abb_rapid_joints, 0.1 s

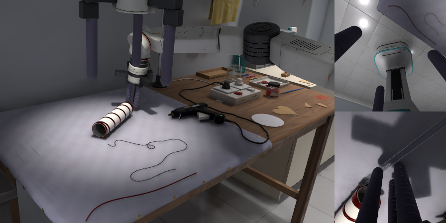R joints 102 61 63 48 74 88 158, 670 -714 27, 11 -12 -99, -31 -95 8, 22. L joints 149 -13 32 63 25 -102 66, 606 -83 328, 0 0 -100, 0 -100 0, 116. Torso joints 580. Camera 545 445 475, -1 -93 -38, -100 -3 8
T_ROB_R: MoveAbsJ [102.2,61.1,63.3,48.4,74.2,87.9,158.0], vmax, fine, tool0;
T_ROB_R: g_MoveTo 22.4;
T_ROB_L: MoveAbsJ [148.9,-13.1,32.4,62.6,25.0,-101.7,66.4], vmax, fine, tool0;
T_ROB_L: g_MoveTo 116.0;
Set_torso [580.3];

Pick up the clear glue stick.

T_ROB_R: MoveAbsJ [101.3,58.9,63.2,44.0,76.6,90.5,147.8], vmax, fine, tool0;
T_ROB_R: g_MoveTo 32.2;
